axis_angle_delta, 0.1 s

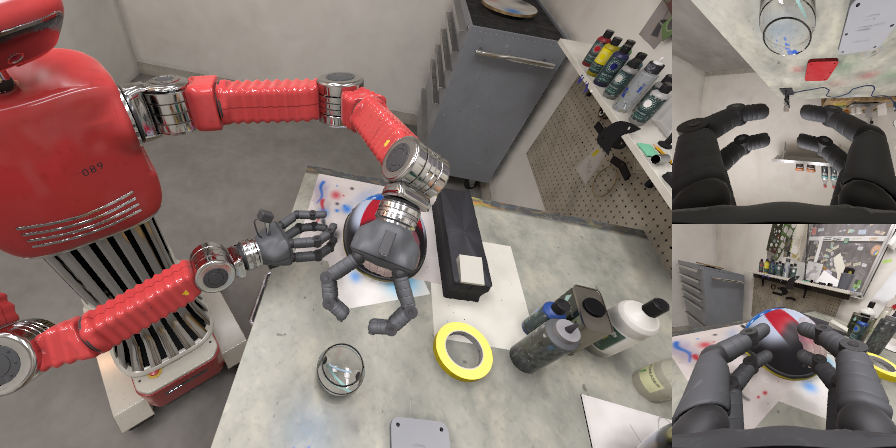R 424 402 112, 14 99 2, 96 -14 23, 29, tips 18 -23 147, 18 23 146, -18 23 147, -18 -23 147. L 658 279 221, 44 -69 -58, 84 54 0, 30, tips 18 23 131, 18 -23 131, -18 -23 131, -18 23 131. Camera 770 104 659, -48 45 -76, 58 81 11

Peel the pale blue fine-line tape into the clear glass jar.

done
